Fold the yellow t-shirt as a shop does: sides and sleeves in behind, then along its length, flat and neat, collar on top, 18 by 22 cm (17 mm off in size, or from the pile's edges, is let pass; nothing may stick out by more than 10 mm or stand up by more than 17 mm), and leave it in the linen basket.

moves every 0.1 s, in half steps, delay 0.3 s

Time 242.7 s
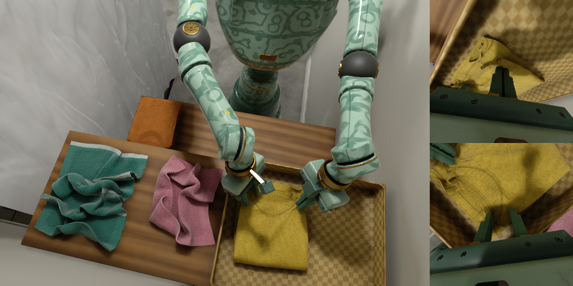C568 R524693291524592468438489422033e484644376 L554690285470591471536483408002e591659368

hold
hold
hold
hold
hold
hold
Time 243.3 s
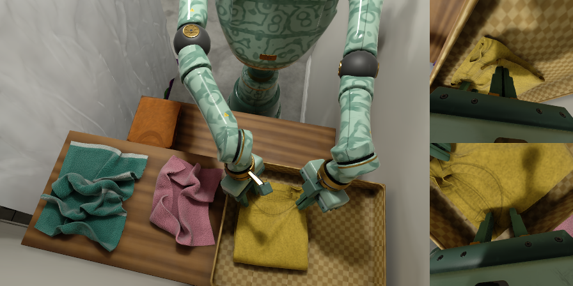C568 R524695291524592468438489422033e485645376 L554690285470591471536482408002e591659368

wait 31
R499504502501498498500
R499504502503498497495
R502504501
R503504499500500500496
R503502499
R503502499499500502495
hold
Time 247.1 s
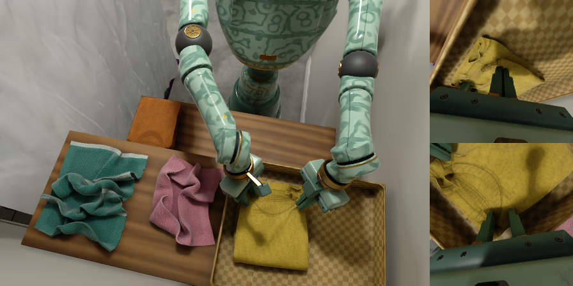C568 R524695291526592469439491422024e486645376 L554690285470591471536482408002e591659368

R503502499499500502497
R503502499
R503502499497500501495
R503502499
R503502499499500502494
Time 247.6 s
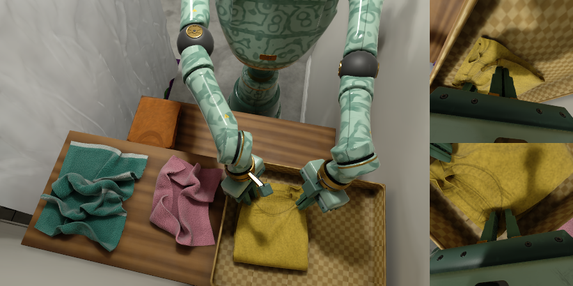C568 R525695290525592469439490422017e487645376 L554690285470591471536482408002e591659368

R504502500499500502494
R504502500499500502495
R503502499
hold
hold
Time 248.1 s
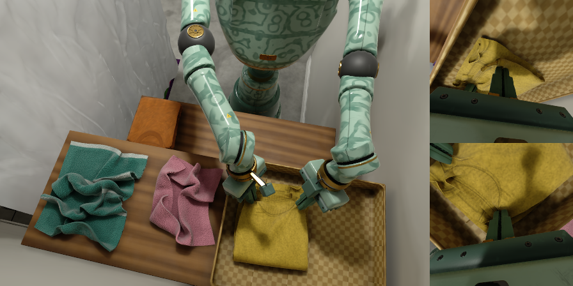C568 R525695290524592468439489422002e487645376 L554690285470591471536482408002e591659368

hold
R502496501499500502500
R502490501497500503500
R500484500497500503500
R498480499496500505500
R499474502496500505500
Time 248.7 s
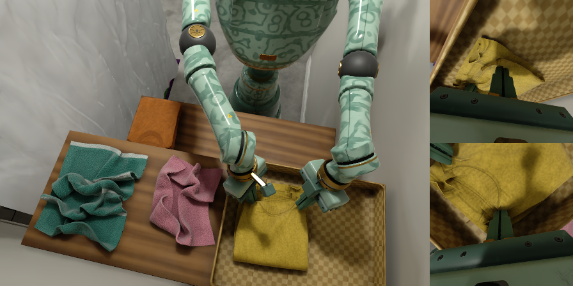C568 R526695290523592467439488422002e487645376 L554690285470591471536482408002e591659368

R499474502495500502500
R499482502497500501500
hold
hold
hold
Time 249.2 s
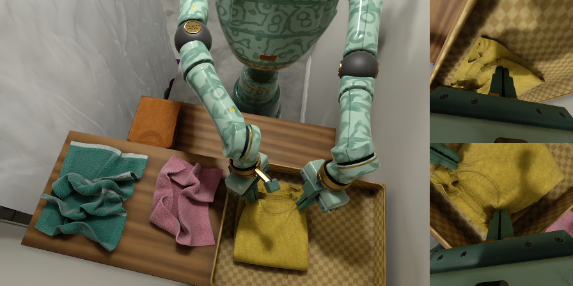C568 R525690290521591464439483422002e485641376 L554690285470591471536483408002e591659368

hold
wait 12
R500494504 L500494504
R501488507 L503488508
R500484511 L504484511
R501486513 L503486512
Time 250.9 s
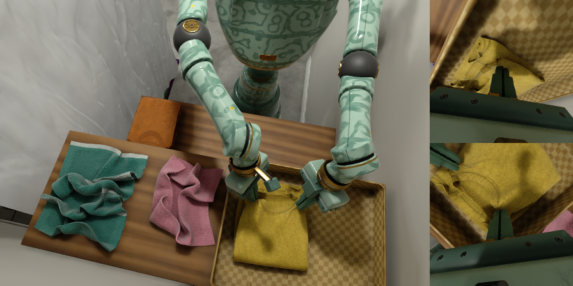C568 R525689290521591464439483422002e485641376 L554690285470591471536483408002e591660368

R501490513 L503490512
R501494513 L503494512
R501496513 L503494512
R499496513 L503496512
R500496509 L502498510
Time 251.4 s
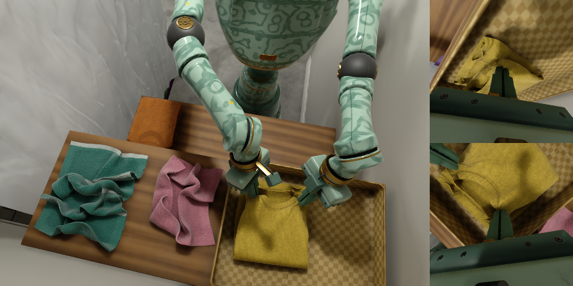C568 R525686292521591464439483422002e480639376 L555687288470591471536482408002e591663369

hold
hold
hold
hold
hold
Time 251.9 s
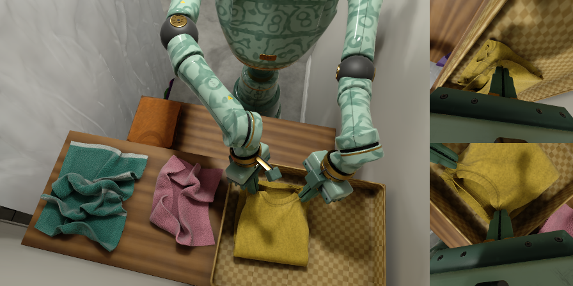C568 R526686294520591464439483422002e478638376 L555687290470591471536483408002e592665369

R500500504 L498498504
R501500507 L500500504
R502502512 L501502507
R502504512 L503504508
R502506512e487510501 L503508508e501510503
R500510509 L504510506e508512501
R499512506 L503512503
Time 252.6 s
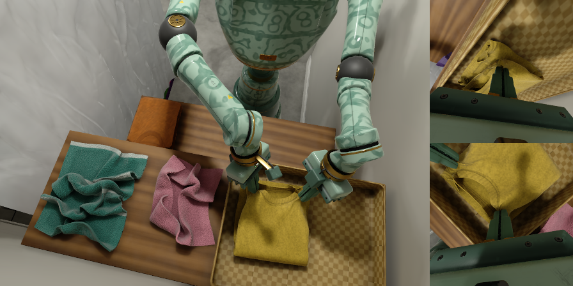C568 R526686296520591464439483422002e475639377 L555687290470591471536482408002e592667370

R501514503 L503514503
R502510501 L501512503
R501510503 L501510503
R501506503 L499506502
hold
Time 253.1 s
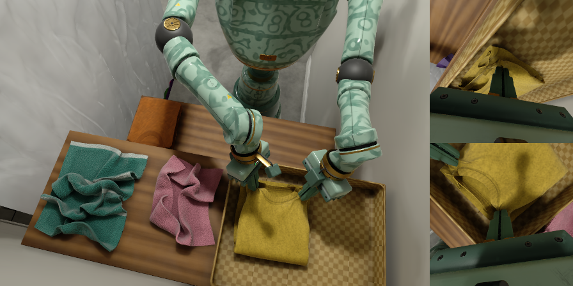C568 R526689297520591464439483422002e474641377 L556690291470591471536482408002e593670370

hold
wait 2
R500502500 L500502500
R498506499 L501506498
R499508497 L501508498
R499508497500500500511 L500506500500500500511
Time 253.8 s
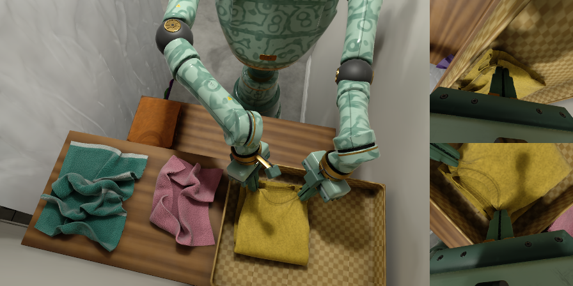C568 R526691297520591464439483422002e474642377 L556692291470591471536482408002e593670371

R501504503 L498504504
R504502506498500499508 L498500506500500500518
R504500506 L497500507
R504498506500500500507 L499500508500500500507
R504498506 L499500508
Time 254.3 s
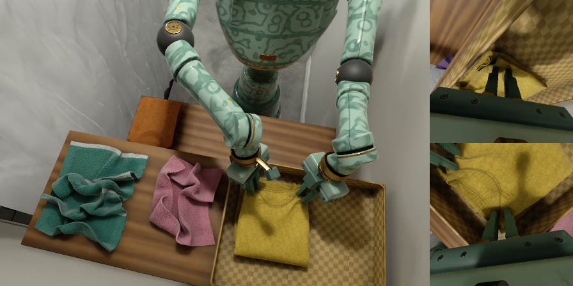C568 R526692297521591464439483422020e474643377 L556693291470591471536483408020e593671371

R504498506500500500503 L498496506500500500503
R502496505 L498494504
R501492503 L498492504
R501486503 L498488504
R502482501 L499482502
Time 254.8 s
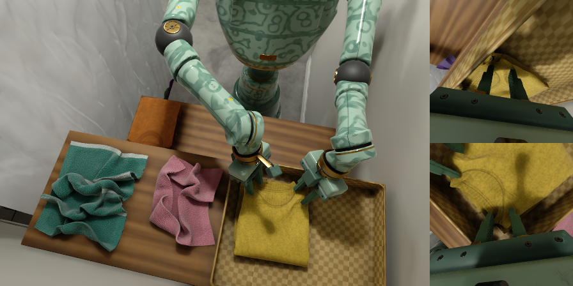C568 R527692298521591464439483422030e473643377 L555693293470591471536483408030e593672371

R500474500 L500472500
R499468502 L502468501
R499466502 L501468503
R499472502 L501470503
R502482501 L499482502
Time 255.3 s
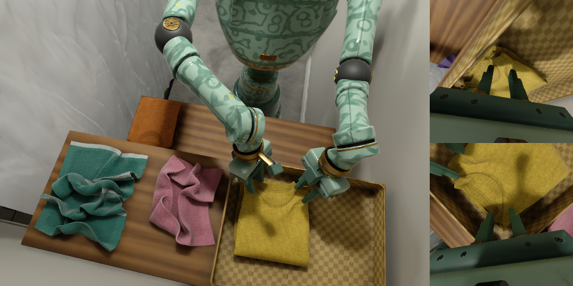C568 R527687298521591464439483422030e474640377 L555688293470591471536483408030e592670371

hold
hold
hold
R497500492500500500490 L503496499499504497500
R496502483500500500479 L506494496496506494500
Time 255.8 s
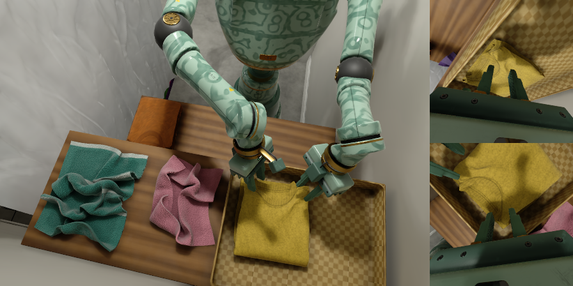C568 R527683298521591464439483422030e474638377 L555684293470591471536483408030e592667370

R496508474499500502500 L507492494495508491500
R498516471497500503492 L507492494497510492503
R498520469494500504500 L507492494497512492500
R498520471493500506500 L508492492495512491500
R497522477493500506500 L508494492494512489500
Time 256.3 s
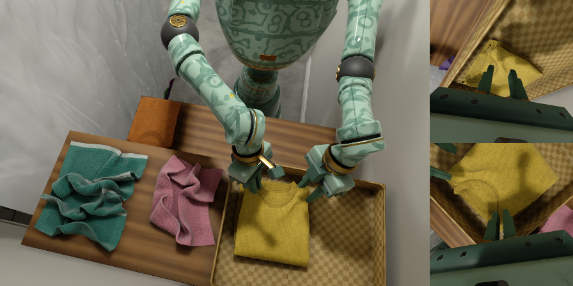C568 R527685293520591463439482422000e480639376 L556683292473592471530479407033e592665369

R498522484494500504500 L508492492494512489500
R499520493 L508492492494514489500
R500518500 L508492492494514489503
R501514507 L510492491494514489500
R503510514 L510492491494516489500
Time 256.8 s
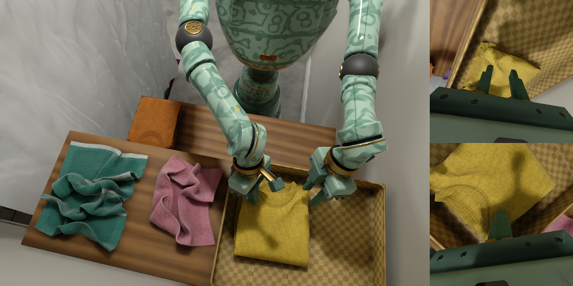C568 R526691288517590459440477423000e486643376 L558681289478593469516472405033e592661368

R501504518503500499500 L508492491495516487500
R500502520 L508492491493516486500
R501500522503500497500 L509492489493516486500
R500500524503502497500 L511494490493518486503
R500498524504500495500 L511492490493518486500
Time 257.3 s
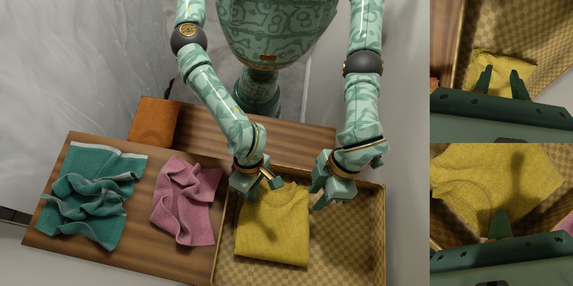C568 R526694291517590460440477423000e481644376 L561680287484593467500466406036e592657367

R500498524503500497500 L511492490493518486500
R499500522503500497500 L512492488493518486500
R502498520503500497500 L512494488491518485503
R500498520503500497500 L512494488491518485500
R500492520 L512494488494518484500
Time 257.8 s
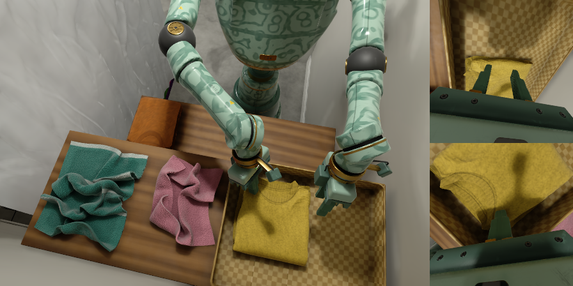C568 R527694296519591462439481423000e474643377 L563678283490593463480462410039e593653367

R499486517 L512492488494520484500
R500478515 L509492489492520483500
R499468513 L510494487491520485500
R499460508 L510494487493518486503
R498472506 L508496492495512491500
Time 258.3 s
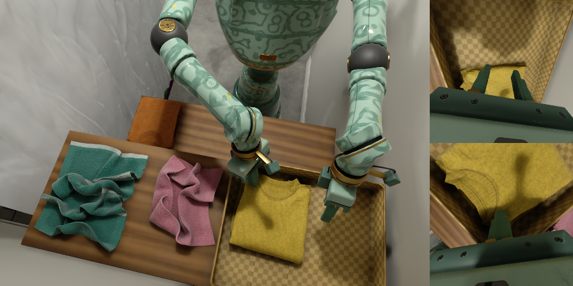C568 R526691301520591464439483423000e470641377 L566677280496591458459461418042e593651367

R498488504 L503498499497504497500
hold
hold
hold
hold
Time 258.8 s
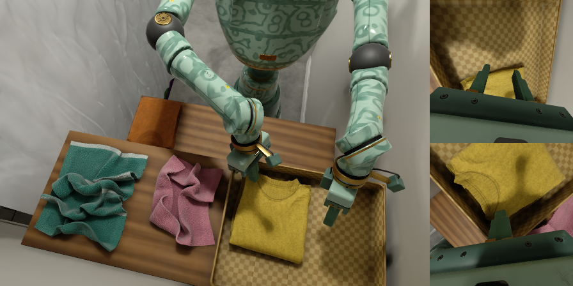C568 R526686302520591464439483423000e469638378 L568676278499589455450461423045e594650367

R498474506499500502510 L504498495496508494500
R493452510497500503500 L509496489495516487503
R490442518497498503500 L512494488492520483500
R486452527498496506506 L510494487492520483500
R482462531499496506500 L510496487491520485500
R480474537499496506506 L510494487491518485500
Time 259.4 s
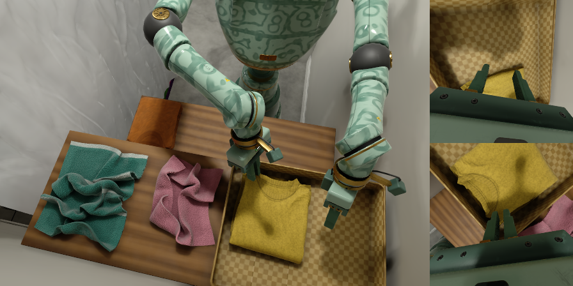C568 R525678303519591462440481423010e467634379 L569676276501588452440462429048e594650367

R475486543499496506500 L512496488492518483500
R469494552499494508506 L510496487494520484503
R462500558499494508500 L510496487493520486500
R458500560499494508504 L510496487491518485500
R458500560499494506500 L510498487491518485500
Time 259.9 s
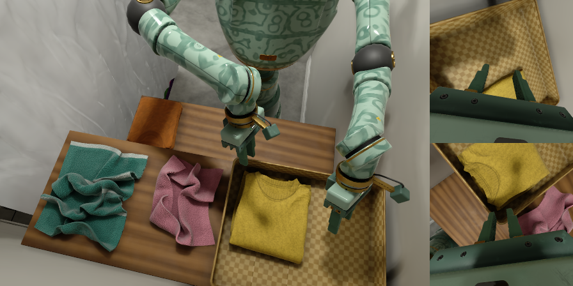C568 R519672314515591462444476420028e457628383 L572675272504584446424467444051e596650366

R459504559501494507505 L509498489493518486503
R460514557502494505500 L509498489493518486500
R460524557502494505503 L509498489493518486500
R458536556502492505500 L509498489493516486500
R456542555502492505504 L507498488493516486500
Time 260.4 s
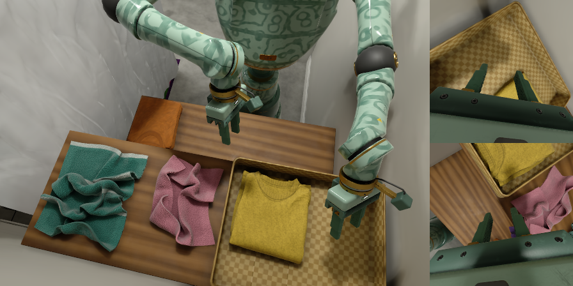C568 R508674328512591461450471418037e443626391 L574675269505579439412475459054e598652366

R460548552502494505500 L507498488493516486500
R461548550502494505504 L508500491494516489503
R462546547501494507500 L508500491494514489500
R464546543499494506503 L508500491494514489500
R465546539500494504500 L507500490494514489500
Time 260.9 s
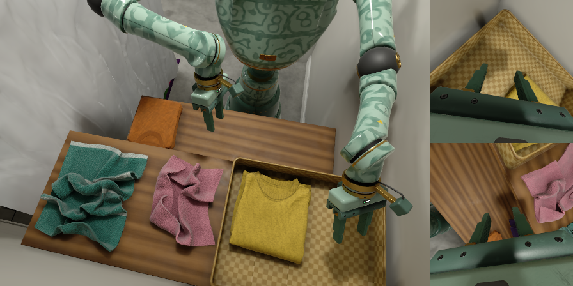C568 R498685342510592462457470415048e430631400 L576675266505575434405484474057e601653366

R466546538500494504504 L506500492494514489500
R469546537500496504500 L506500492496512489500
R470546533500496504503 L506500492495512491503
R471546531500496504500 L506500492495512491500
R475544528500496504500 L507502494495510491500
